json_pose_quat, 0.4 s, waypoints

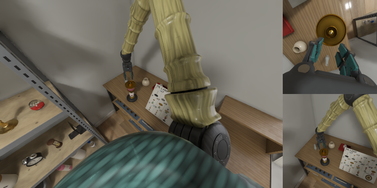R 751 -402 283, 0 0 -100, 48 87 0, 49. Base. Head -39 50. Camera 109 -48 878, 51 -40 -76, -62 -78 0
{"arm": {"position": [0.751, -0.402, 0.283], "rotation": [0.002, 0.250, 0.968, 0.002], "gripper": 0.049}, "base": [0.000, 0.000, 0.000], "head": [-0.673, 0.868]}

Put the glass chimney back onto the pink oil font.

{"arm": {"position": [0.884, -0.445, 0.242], "rotation": [0.001, 0.251, 0.968, 0.002], "gripper": 0.048}, "head": [-0.672, 0.867]}
